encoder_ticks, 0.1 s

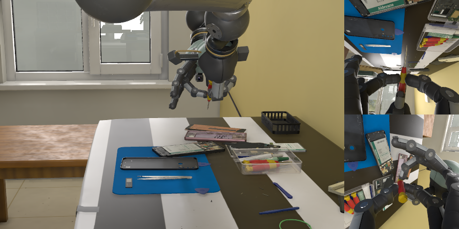R joints 47 46 -65 111 -52 2 42, 451 -6 871, 0 77 -64, -11 63 77, 6, tips 0 -13 144, 23 79 144, 0 11 146, -23 84 143. L joints 78 47 -108 112 -28 6 -32, 450 19 843, 0 -71 -70, 100 0 0, 6, tips 0 15 129, 23 -78 146, 0 -9 130, -23 -77 145. Torso joints 726. Base. Camera 307 -1061 1051, 6 97 -22, 100 -6 0
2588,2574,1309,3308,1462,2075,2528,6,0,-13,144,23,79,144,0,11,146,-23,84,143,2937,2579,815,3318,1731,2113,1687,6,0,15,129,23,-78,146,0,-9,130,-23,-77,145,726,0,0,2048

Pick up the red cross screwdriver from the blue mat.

2588,2573,1309,3308,1461,2074,2528,0,0,5,134,23,78,145,0,-19,129,-23,85,142,2938,2580,815,3317,1730,2114,1688,0,0,10,127,23,-79,145,0,-1,126,-23,-77,145,726,0,0,2048
